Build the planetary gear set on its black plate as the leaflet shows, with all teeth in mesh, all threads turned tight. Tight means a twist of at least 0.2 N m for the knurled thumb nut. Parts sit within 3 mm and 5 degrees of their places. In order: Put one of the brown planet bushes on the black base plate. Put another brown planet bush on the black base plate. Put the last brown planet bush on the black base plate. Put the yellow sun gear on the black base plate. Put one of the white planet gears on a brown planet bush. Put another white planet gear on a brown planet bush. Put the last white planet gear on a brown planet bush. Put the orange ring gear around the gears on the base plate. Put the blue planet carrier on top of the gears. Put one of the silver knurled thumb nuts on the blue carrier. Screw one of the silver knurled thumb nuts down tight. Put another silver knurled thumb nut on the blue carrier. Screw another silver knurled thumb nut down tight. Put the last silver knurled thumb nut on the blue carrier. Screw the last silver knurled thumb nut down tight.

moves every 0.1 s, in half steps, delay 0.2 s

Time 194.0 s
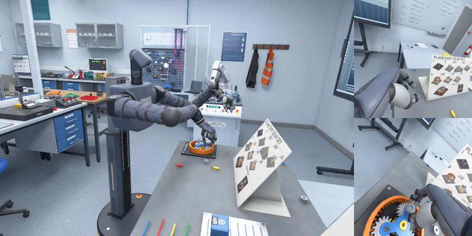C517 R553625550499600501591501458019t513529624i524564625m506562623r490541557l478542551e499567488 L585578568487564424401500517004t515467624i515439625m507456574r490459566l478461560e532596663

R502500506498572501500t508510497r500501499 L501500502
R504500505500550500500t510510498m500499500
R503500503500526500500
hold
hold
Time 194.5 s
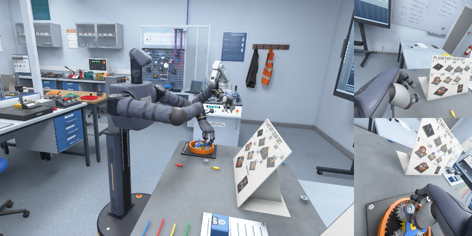C517 R553625550499600500545501411019t511529623i524563625m506561624r490543556l478542551e504573503 L585578569487564424401500517004t515467624i515439625m507456574r490459566l478461560e532597664

R503500501t511511498m500498499
R502500499500498500500t507507499i499496499 L502500499
R502500499500494500500t501502500i500499500m500499500
R503500501500486500500t499499500i500501500m500501500
R503500501502470499500t500498500i500502500m500503501
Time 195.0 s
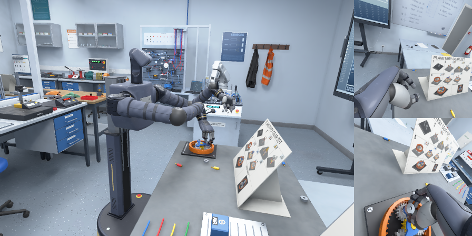C517 R553625550499600500545500411019t511528624i524564625m506561623r490543556l478542551e504572502 L585578569487564424401500517004t515467624i515439625m507456574r490459566l478461560e532597664

R503502501503450501500t501497500i500504500m500505501e489486457
R500502500501428502500i500503500m500503500
R500500500500410500500e472480423
R497500499502402499500t501500500i500501500m500502500r500499502l500499502 Le502504499
R497500499502400499500t502500500m500503501r500499504l500499503e459488417
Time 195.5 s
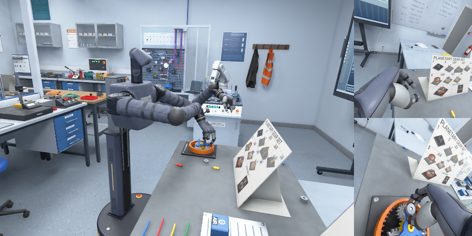C517 R553625550499600500580501441027t511525624i524568625m506565624r490543556l478542551e500569489 L585578569487564424401500517004t515467624i515439625m507456574r490459566l478461560e532596664

R498500501500398500500t503500500r500497505l501497504
R500500500500402500500r500499506l501499505
R498502501503410501500m500501500e469490456 Le502500499
R500500500503418501500t501499500r500501503l500500503e481478471
R502498499502422499500i499500500r500500502
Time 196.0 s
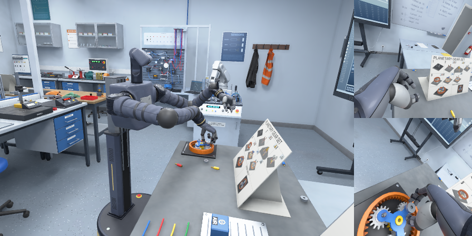C517 R553625550499600499595501530028t514525624i524569626m506568625r490540562l479539556e490566472 L585578568487564424401500517004t515467624i515439625m507456574r490459566l478461560e532596664

R502496499502426499500
R502500499503430501500l500500501
R502500499503428501500r500500501e507556514
R500500500502424499500e511570526
R500502500500420500500
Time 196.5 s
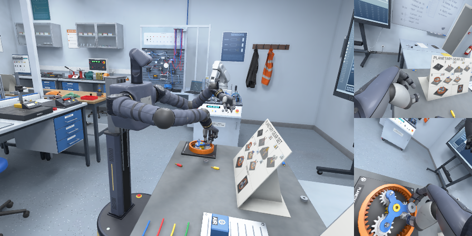C517 R553625550499600500552501585030t514524624i523569626m506569625r490540565l478539559e489571472 L585578568487564424401500517004t515467624i515439625m507456574r490459566l478461560e532596664

R500500500500410500500
R501498502500410500500
R501500502500428500500
R498500501500452500500
R499500498500476500500
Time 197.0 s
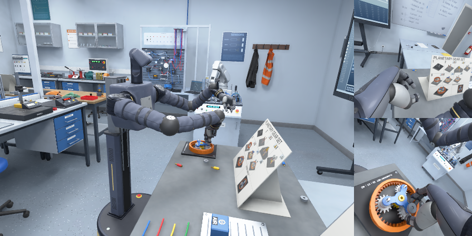C517 R553625550499600501476499597030t515524624i523569626m506569625r490540566l478539559e498578487 L585578568487564424401500517004t515467624i515439625m507456574r490459566l478461560e532596664

hold
hold
R500500500
R500500500498504501500t500504501i500494500m500496501
R500500500500508500500
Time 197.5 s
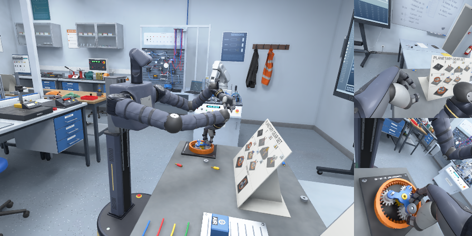C517 R553625550499600501461499592030t515524624i523569626m506569625r490540566l478539559e499578491 L585578568487564424401500517004t515467624i515439625m507456574r490459566l478461560e532596664

R499500498499516498500t500504500m500495500
R499500498499530498500t501502499i500498499m500498499
R499502498500550500500t501506498i500496499m500497498r500500499l501500499e476500451
R501502497500576500500t501511497i499494498m500494497r500500497l501500497
R501500497500590500500t501511497i499494498m500493497
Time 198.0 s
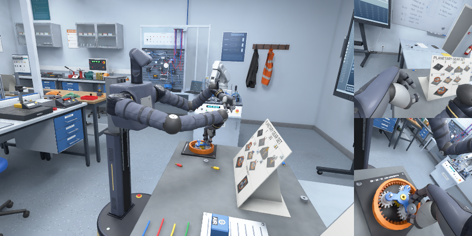C517 R553625550499600500478500598023t515528624i524565625m506566626r490540566l478539559e496578484 L585578569487564424401500517004t515467624i515439625m507456574r490459566l478461560e532596664

R499498498502588499500i499493498m500493498r500500497l501500497e466474442
R501498497501584497500t504510498m500492498r500500497l501500498
R501498497499580498500t506510498l500500498
R505498496499576498500i498496499m499490497r500500497l500500498e493478488
R505500496500576500500i498495498l500500498
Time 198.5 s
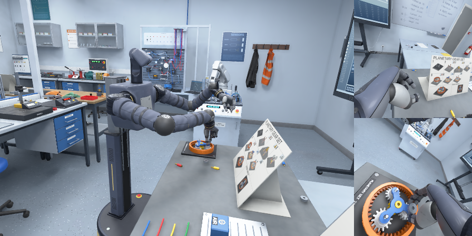C517 R552625551499600500554501584019t513531624i525562625m507567626r490540561l480539555e488571470 L585578569487564424401500517004t515467624i515439625m507456574r490459566l478461560e532596664

R501500496500580500500m500492496r500501497l500501498 L499500498
R501500496499584498500
R499500498499588498500t504510497i498492498m500494497l500501499
R499498498498596501500r499501499l500501499
R500498500498600501500e542504570
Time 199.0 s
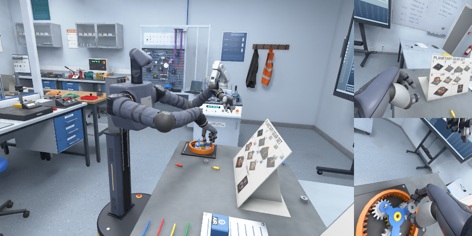C517 R553625550499600501597501524020t513530624i524565625m507565625r491541558l479540552e491571474 L585578569487564424401500517004t515467624i515439625m507456574r490459566l478461560e532596664

R501498502500600500500t506510498i498490498m500498500r499501499l500501499
R500498506499600498500t508510498i499491498m500499500r500501499
R501498508498598501500e536512593
R503500508498584501500e527498580
R502500506498564501500t510509498i499495498e520480561
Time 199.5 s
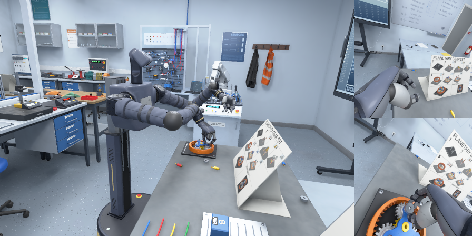C517 R553625549500600501576501435017t511530624i524563626m506560623r490542556l478542551e501574494 L585578568487564424401500517004t515467624i515439625m507456574r490459566l478461560e532597664

R504500505498538501500t511508498m500501500 L501502502
R503500501498516501500t508507498e507488519
Rt509509498i498495499m500499500 L501500497
Rt510512497i498494498m500497499
R502498499t509512497
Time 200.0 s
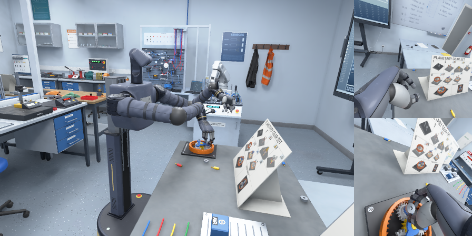C517 R553625550500600500544500410020t512528624i524563625m506562624r490543556l478542551e504571503 L585578569487564424401500517004t515467624i515439625m507456574r490459566l478461560e532597664

R502500499501496502500t504505499i500497499m500499500 L500500500
R502500499503490501500t499500500i501500500m500501500
R502500499503478501500t499498500i500502500m500502500
R503500501500464500500t500497500i500503500m500504500
R500500500500442500500i500503500m500504500
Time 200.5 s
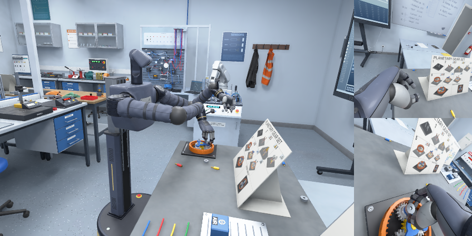C517 R553625550500600500549501413021t511527624i524564625m506562624r490543556l478542551e503571500 L585578569487564424401500517004t515467624i515439625m507456574r490459566l478461560e533597663

R498500501501418502500t501498500m500502500e477482430
R497500499501406502500t501499500i500502500m500502501r500498502l500499501
R497500499500402500500t502500500m500502501r500498506l501498505e465482421
R498502501502402499500t502500500m500502501l500499504
R500500500503402501500t502500500l500499503
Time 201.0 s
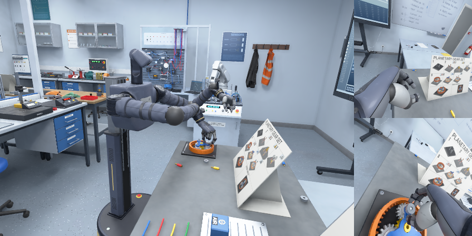C517 R553625550499600500593501464028t512524624i524568625m506567624r490541557l478541552e497567483 L585578568487564424401500517004t515467624i515439625m507456574r490459566l478461560e533597663

R499500498503406501500m500501500r500500502l500500502e466494447
R499500498502414499500m500501500r500500502e474482465 Le497498499
R500500500502420499500r500500502l501500502
R500500500502426499500i499500500r500500502
R502500499503430501500l500500502
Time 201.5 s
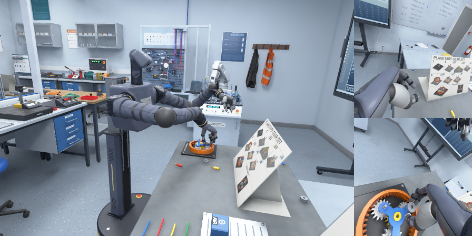C517 R553625550499600499587501549030t515524624i524569625m506569625r490540563l478540557e489564471 L585578568487564424401500517004t515467624i515439625m507456574r490459566l478461560e533597663

R502500499501430502500
R500500500500426500500e513530519
R500500500502424499500
R501500502500416500500
R500502500500406500500e539524567
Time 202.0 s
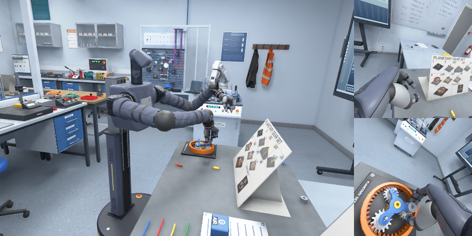C517 R553625550499600500535501594030t515524624i523569625m506569625r490540565l478540559e491571474 L585578568487564424401500517004t515467624i515439625m507456574r490459566l478461560e533597663

R500500500500402500500
R500498500500404500500
R498500501500420500500
R498500501500442500500
R500500500498468501500r500500501
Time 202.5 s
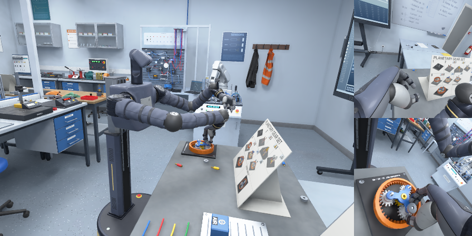C517 R553625550499600501451499587030t515524624i523569625m506569625r490540565l478540559e501575495 L585578568487564424401500517004t515467624i515439625m507456574r490459566l478461560e533597663

hold
Rl501499501
hold
Rt500502500i500497500m500498500
R500500500499504498500t500504500i500496500m500496500
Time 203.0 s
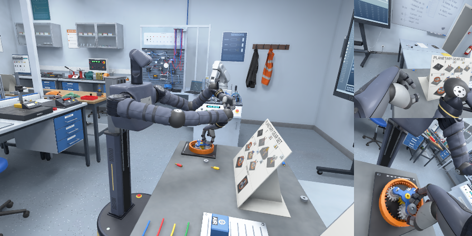C517 R553625550499600501434499575030t515524624i523569625m506569625r490540566l479539560e503575501 L585578568487564424401500517004t515467624i515439625m507456574r490459566l478461560e533597663

R499500498499510498500i500495500e498494484
R499500498500522500500t500504500i500498500m500496500
R499500498500536500500i500501500m500501500
R501502497500556500500i500498499m500498499
R502502499500574500500t502514496i499492498m500492497r500500498l500501498e468502424
